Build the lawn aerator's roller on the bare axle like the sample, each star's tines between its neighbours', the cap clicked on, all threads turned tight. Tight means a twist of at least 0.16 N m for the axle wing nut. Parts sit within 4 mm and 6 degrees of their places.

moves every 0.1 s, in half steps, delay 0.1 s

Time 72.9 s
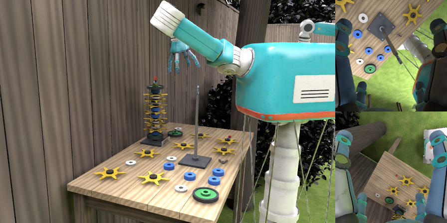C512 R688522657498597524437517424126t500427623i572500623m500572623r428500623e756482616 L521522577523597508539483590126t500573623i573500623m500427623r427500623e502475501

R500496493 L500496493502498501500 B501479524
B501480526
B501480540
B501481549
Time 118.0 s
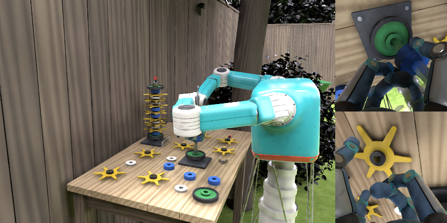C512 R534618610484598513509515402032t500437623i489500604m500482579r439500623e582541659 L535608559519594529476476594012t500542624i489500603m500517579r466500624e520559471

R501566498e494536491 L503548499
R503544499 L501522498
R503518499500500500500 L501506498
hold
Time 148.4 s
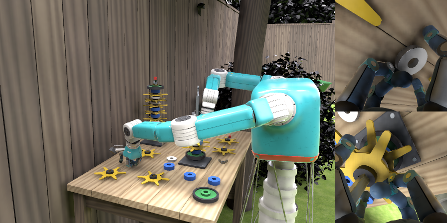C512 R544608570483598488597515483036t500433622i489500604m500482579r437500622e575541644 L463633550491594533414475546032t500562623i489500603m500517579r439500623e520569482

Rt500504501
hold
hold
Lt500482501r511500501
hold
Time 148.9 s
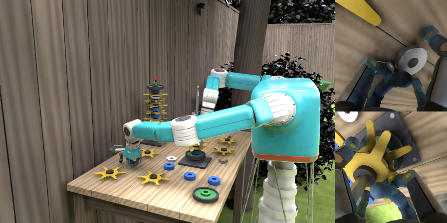C512 R544608570483598488597515483032t500437623i489500604m500482579r438500623e575541644 L463633550491594533414475546031t500562623i489500603m500517579r439500623e520569482

Lt500484500r511500501
Lt500491499r511500500
Lr511500500
Lr511500500
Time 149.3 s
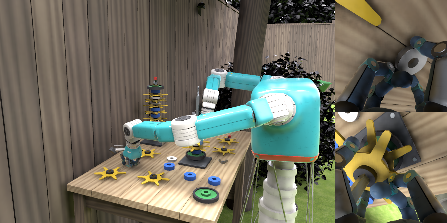C512 R544608570483598488597515483032t500437623i489500604m500482579r438500623e575541644 L463633550491594533414475546012t500543623i489500603m500517579r453500624e520569482

Lr509500500
Lr509500499
Lr511500498
Lt500499500r510500498
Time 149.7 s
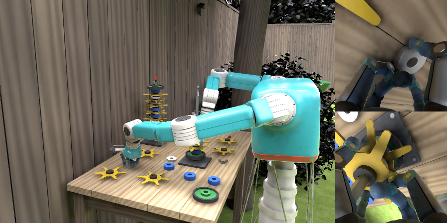C512 R544608570483598488597515483032t500437623i489500604m500482579r438500623e575541644 L463633550491594533414475546011t500542623i489500603m500517579r460500623e520569482

Lt500498499r510500498
Lt500496499r509500499
R502494501 L501492498t500494499
R505480503 L501456498t500492499
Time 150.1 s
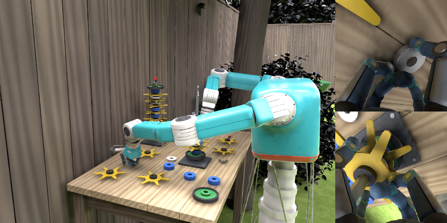C512 R544608570483598488597515483032t500437623i489500604m500482579r438500623e575541644 L463632550491594533414475545012t500543623i489500603m500517579r464500623e520569482

R512464508 L504414501500502500500t500490499
R529464518 L518396502500506500500t500488499
R541472528 L531398504500510500500t500487498
R546480536e522478542 L537402506500512500500e497474486
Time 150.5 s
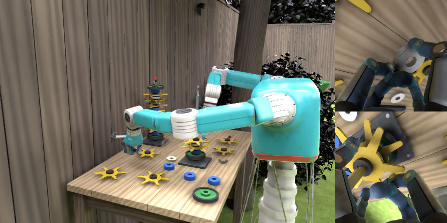C512 R548602573483598488597515483032t500437623i489500604m500482579r438500623e577537647 L466615550492594533416476548009t500540623i489500603m500517579r463500623e519562479

R543484539500496500500 L542404507500512500500e501450477
R537488545500492500500 L544406503500512500500e500440478
R528492551498488499500 L544404503500514500500
R514498553499482497500 L544404506500514500500
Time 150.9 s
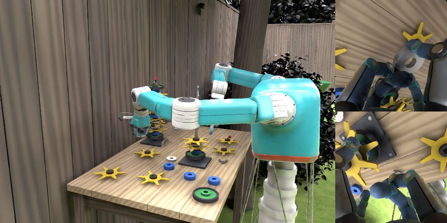C512 R557599583483598487598515487032t500437623i489500604m500482579r438500623e582534658 L475595551495594534421475556007t500538623i489500603m500517579r461500624e519551474

R506506552501480498500 L544406506500514500500
R501508549500478500500 L544406506501514498500
R500508546500478500500 L545404504499514497500
R505510542500480500500 L544404503498514499500
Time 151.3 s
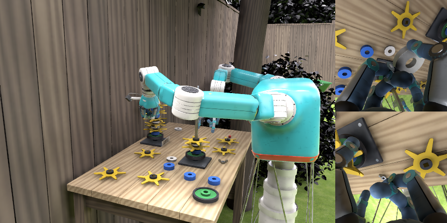C512 R558600594486598484599515503032t500437623i489500604m500482579r438500623e589536669 L485574552499594534427475564007t500538623i489500603m500517579r461500624e520542472

R514512536500480500500 L543406505500514500500
R520516531500478500500 L547408505500514500500
R525516527500478500500e525506524 L552408506500516500500
R530518523500480500500e524504521 L556412507500518500500
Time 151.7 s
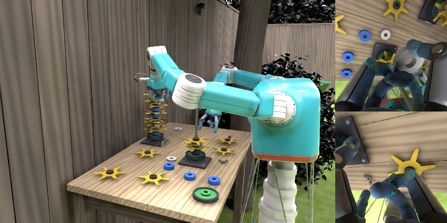C512 R561604602489598482597515519032t500437623i489500604m500482579r438500623e596538676 L495554553502594534435476572007t500538623i489500603m500517579r461500624e521533474

R534520518500480500500 L562418508500520500500
R539522514500478500500 L571426510500522500500
R541524514500478500500 L580438511501526498500
R543524512500480500500 L587450511501528498500
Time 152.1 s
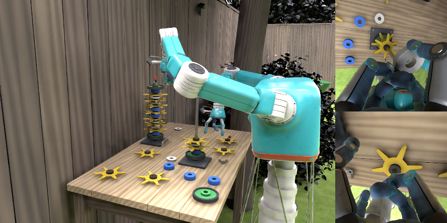C512 R569609606492598481593515534032t500437623i489500604m500482579r438500623e601540681 L509537555508594533447476581007t500538623i489500603m500517579r461500624e522524477

R546524510500480500500 L595464509500530500500
R549526507500478500500 L599480512500530500500
R545524504500480500500 L594490511500528500500
R529514503500488500500 L559494506500518500500
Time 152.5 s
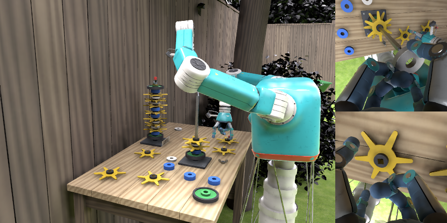C512 R579615608495598480586515549032t500437623i489500604m500482579r438500623e606544684 L530531557515594531467476591007t500538623i489500603m500517579r461500624e523520480

L521498502
hold
hold
hold
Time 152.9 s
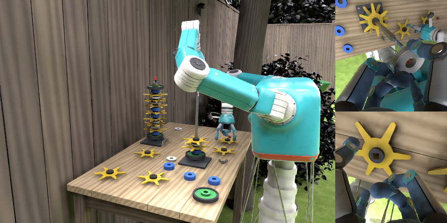C512 R581617608495598479584515552032t500437623i489500604m500482579r438500623e607545685 L535531558516594530472476593007t500538623i489500603m500517579r461500624e523520481

hold
hold
L502498501
hold
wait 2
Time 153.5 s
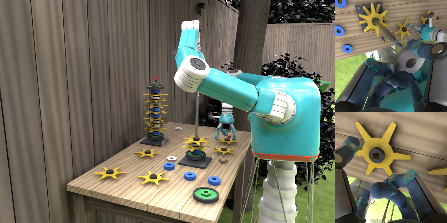C512 R581617608495598479584515552032t500437623i489500604m500482579r438500623e607545685 L535532558516594530472476593007t500538623i489500603m500517579r461500624e523520481

L504508505
L503520509501502498500
L503528507
L502528501500500500500
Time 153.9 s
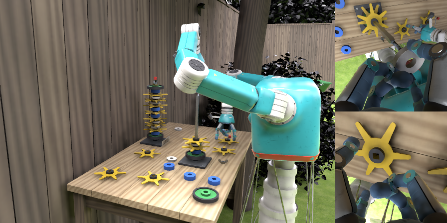C512 R581617608495598479584515552032t500437623i489500604m500482579r438500623e607545685 L535535560517594530472476593007t500538623i489500603m500517579r461500624e522521482

L503530499
L503530499
L501532498
L501534498
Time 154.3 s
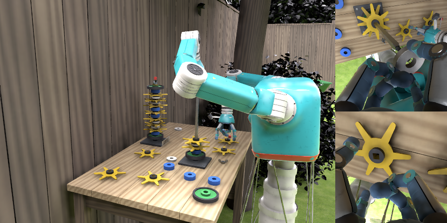C512 R581617608495598479584515552032t500437623i489500604m500482579r438500623e607545685 L535542560517594530472476593007t500538623i489500603m500517579r461500624e521525480

L502538501
L502542501
L501546498
L501552498
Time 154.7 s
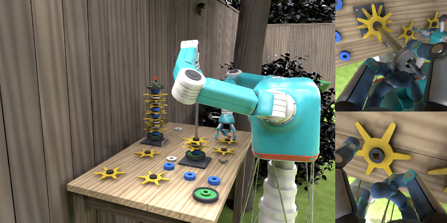C512 R581617608495598479584515552032t500437623i489500604m500482579r438500623e607545685 L535552560517594530472476593007t500538623i489500603m500517579r461500624e520530478

L503568499
L503586499
L501594498e498542482
L503594499
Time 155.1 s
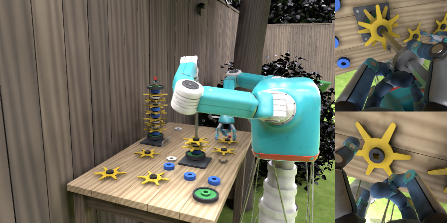C512 R581617608495598479584515552032t500437623i489500604m500482579r438500623e607545685 L535569560517594530472476593007t500538623i489500603m500517579r461500624e519538475

L502592501
R500504500 L502594501
R498536499 L503594499
R497566498e487542494 L503588499
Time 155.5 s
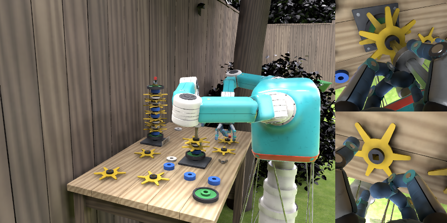C512 R581618609495598479584515552032t500437623i489500604m500482579r438500623e607546685 L535590560517594530472476593007t500538623i489500603m500517579r461500624e519548473

R497570498 L502564501
R498558499 L502536501
R503532499500500500500 L503516499
R503508499
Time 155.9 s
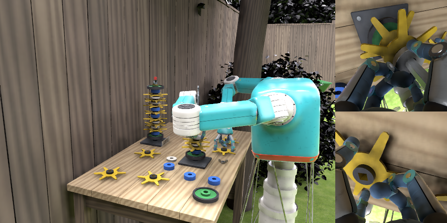C512 R580633608496598479584515552032t500437623i489500604m500482579r438500623e605555684 L535603560517594530472476593007t500538623i489500603m500517579r461500624e519557472

hold
hold
Lt500512500r490500500
Lt500517499r489500500
Lt500517499
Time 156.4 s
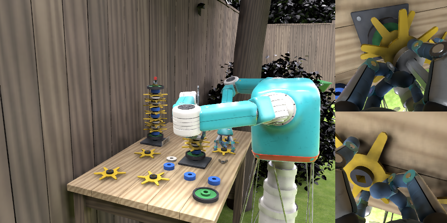C512 R580633608496598479584515552032t500437623i489500604m500482579r438500623e605556684 L535603560517594530472476593011t500542623i489500603m500517579r458500624e520557472

Lt500516498r489500499
Lt500507500r489500499
Lt500503501
R500498500 Lt500501502r494500500
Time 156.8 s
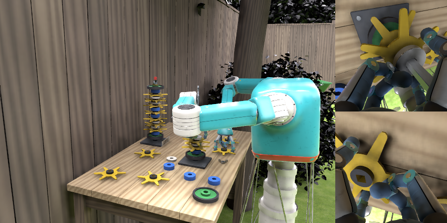C512 R580633608496598479584515552032t500437623i489500604m500482579r438500623e605556684 L535603560517594530472476593029t500559622i489500603m500517579r445500623e520557472

Lt500502501r496500500
Lt500504500r497500500
Lt500503500
hold
Lr499500500
Rt500510500r506500500
Rr511500501
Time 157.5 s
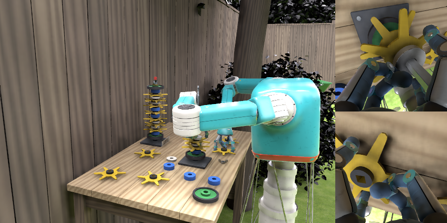C512 R580633608496598479584515552032t500437623i489500604m500482579r438500623e605556684 L535603560517594530472476593032t500563623i489500603m500517579r439500623e520557472

Rr511500501
Rr511500501
Rt500503500r511500500
Rr511500500
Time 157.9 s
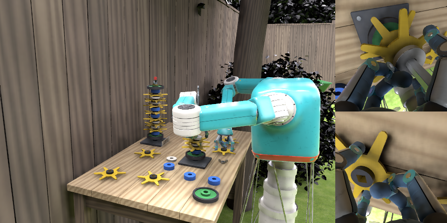C512 R580633608496598479584515552024t500445623i489500604m500482579r446500624e605556684 L535603560517594530472476593032t500563623i489500603m500517579r439500623e520557472

Rt500504500r511500500
Rt500506500r511500500
Rt500507501
Rt500508501
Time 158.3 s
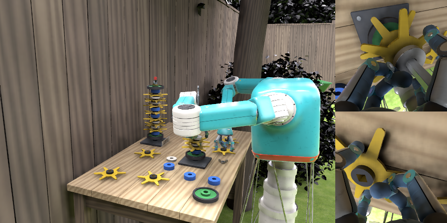C512 R580633608496598479584515552025t500444623i489500604m500482579r449500624e605556684 L535603560517594530472476593032t500563623i489500603m500517579r439500623e520557472

hold
hold
R501454498 L499482497
R501412498 L497468493
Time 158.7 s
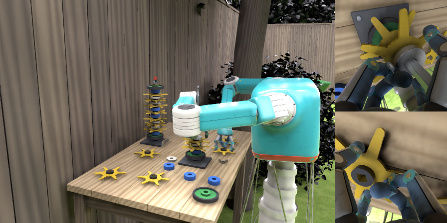C512 R580632608496598479585514552024t500445623i489500604m500482579r449500624e605556684 L535603560517594530472476593032t500563623i489500603m500517579r439500623e520557472

R496396495 L492466480
R494396491500502500500e500430493 L485474468
R489398488 L482480463
R487400487500502500500 L479484459
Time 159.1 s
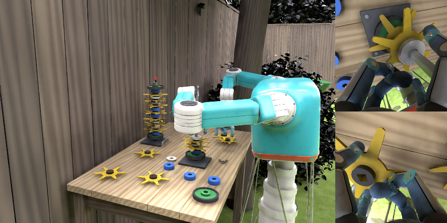C512 R579610607495598480585515551024t500445623i489500604m500482579r449500624e606542684 L532597555517594530472476593032t500563623i489500603m500517579r439500623e520553468

R486400485500504500500 L480484458
R486400485500504500500e503438485 L480484458
R487400484500504500500 L484486455
R486400485500504500500 L487486455
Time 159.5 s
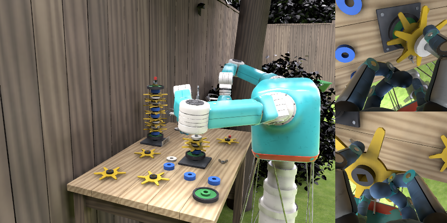C512 R575588604495598480586515549024t500445623i489500604m500482579r449500624e606529681 L527594546517594530472475593032t500563623i489500603m500517579r439500623e524551459

R486398485 L491490453
R487400484500502500500 L495496453
R487400484500504500500 L499508456
R484400484500504500500 L499522458
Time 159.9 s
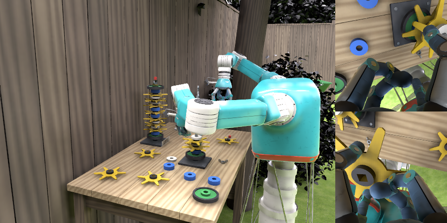C512 R572566600495598480587515547024t500445623i489500604m500482579r449500624e606518677 L525593536517594530472475593032t500563623i489500603m500517579r439500623e529548450

R481402482500504500500e495454468 L500528461
R476404474500504500500e489454459 L498530464
R468408466500504500500e481458450 L499534466
R460418459500504500500 L501536467
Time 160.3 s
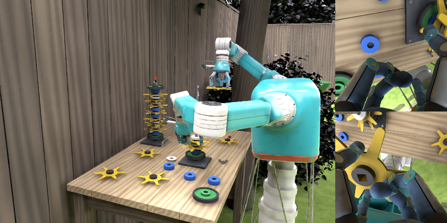C512 R567545596494598480589514544024t500445623i489500604m500482579r449500624e605508670 L525600528517594530472475593032t500563623i489500603m500517579r439500623e534548442

R452432450500506500500 L500534468
R442442443499506502500 L499536470
R435458436501506503500 L499538470
R431472434502508501500 L500538471
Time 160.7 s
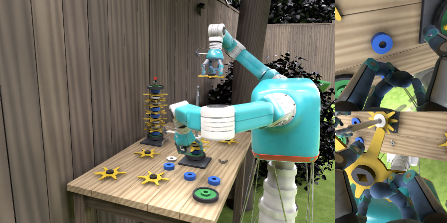C512 R555531585494598480590514541024t500445623i489500604m500482579r449500624e597501655 L524609521517594530472476593032t500563623i489500603m500517579r439500623e538549437

R431484431500506500500 L500536471
R434492433499506502500 L499534473
R459498460 L501520484
hold
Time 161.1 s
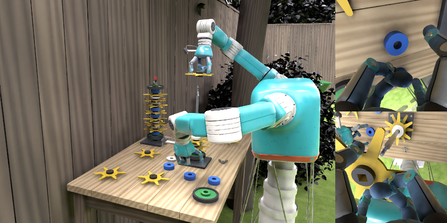C512 R540529570493598481592513537024t500445623i489500604m500482579r449500624e588500635 L524617515517594530472475593032t500563623i489500603m500517579r439500623e542550434

L502496501
hold
R503498499499502502500
R511514512499510502500
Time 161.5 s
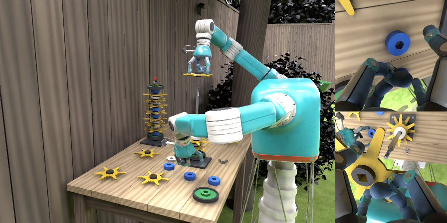C512 R540529570492598481592514536024t500445623i489500604m500482579r449500624e588500633 L524617515517594530472475593032t500563623i489500603m500517579r439500623e542551433

R516530526497516501500
R513534521497512501500
R505530506
R502530497
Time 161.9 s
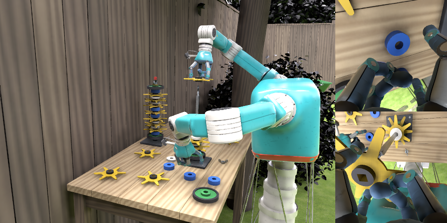C512 R542536574490598481595515528024t500445623i489500604m500482579r449500624e589502640 L524617515517594530472476593032t500563623i489500603m500517579r439500623e542551434

R503530499
R502532501500500500500
R503534499
R502536497
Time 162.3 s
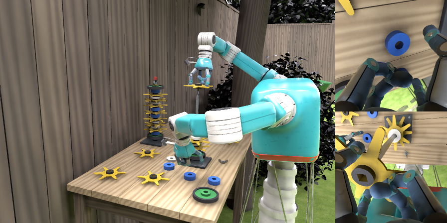C512 R542544574490598481595515528024t500445623i489500604m500482579r449500624e587505642 L524617515517594530472476593032t500563623i489500603m500517579r439500623e542551434

R503540499
R502546501
R500550500e493516507
R501566498
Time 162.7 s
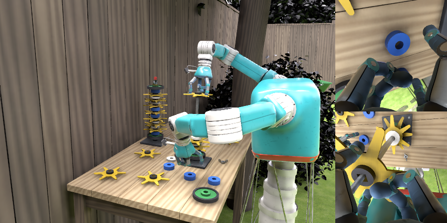C512 R542554574490598481595515528024t500445623i489500604m500482579r449500624e586509645 L524617515517594530472475593032t500563623i489500603m500517579r439500623e542551434

R503580499
R502588501
R501588498
R501588498
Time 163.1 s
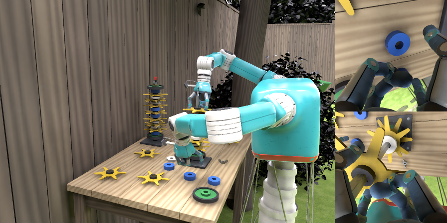C512 R542573574490598481595515528024t500445623i489500604m500482579r449500624e583515647 L524617515517594530472476593032t500563623i489500603m500517579r439500623e542551434

R503588499 L502504501
R503586499 L499532504
R501582498 L500562507e487530513
R501560498 L501568506e488534514
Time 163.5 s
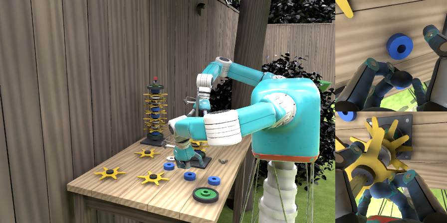C512 R542593573490598481595515528024t500445623i489500604m500482579r449500624e579525647 L524622516517594530472476593032t500563623i489500603m500517579r439500623e541553434

R502534501 L501556503
R503512499 L501530498
hold
hold
